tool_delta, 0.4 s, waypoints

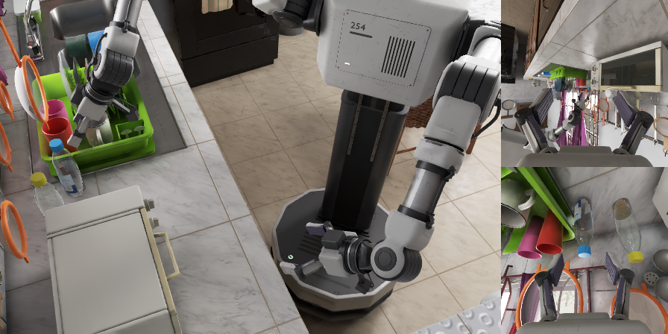R -421 775 819, -58 81 -5, 8 0 -100, 68. L 93 809 512, -71 53 46, -54 0 -84, 96. Camera 997, 0 74 67, 100 0 0

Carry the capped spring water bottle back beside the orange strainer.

R515500424501501501528 L500500500500500500500
